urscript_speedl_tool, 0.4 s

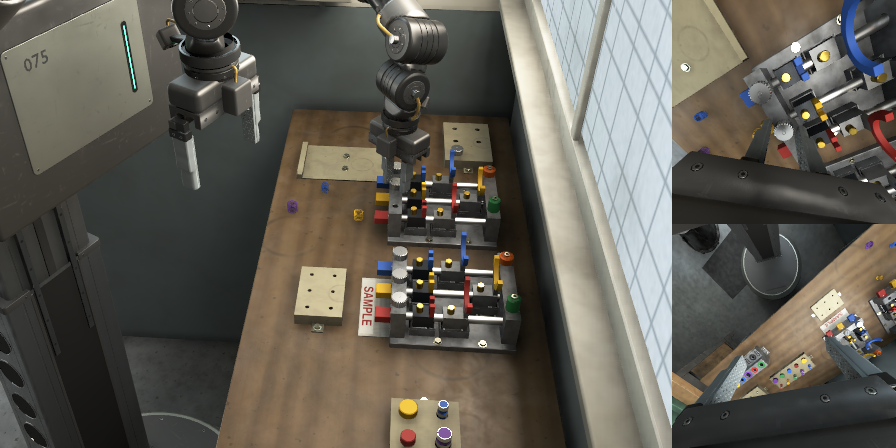R -143 558 824, 0 100 0, 53 0 85, 110. L 115 879 1211, 0 100 0, 69 0 -72, 33. Base. Camera 964, 0 63 78, 100 0 0

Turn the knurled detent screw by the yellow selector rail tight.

speedl(in_tool([0.000, 0.000, 0.000, 0.00, 0.00, 0.00]), a=5) # right
rq_move(0) # right
speedl(in_tool([-0.001, -0.001, 0.001, -0.01, 0.00, -2.07]), a=5) # left
rq_move(179) # left
set_base([0.000, 0.000, 0.000])
